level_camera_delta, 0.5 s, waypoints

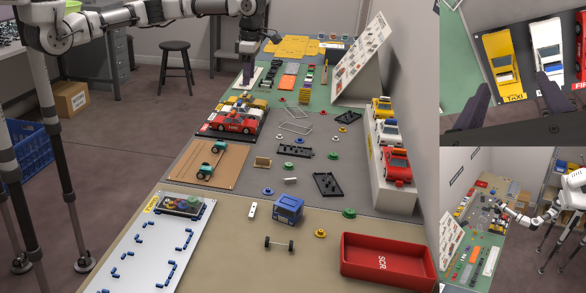R 95 395 1205, -1 100 1, -26 0 -97, 62. Base. Camera 1322, 0 47 88, 100 -1 0

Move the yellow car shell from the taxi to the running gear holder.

R506508507500501500500
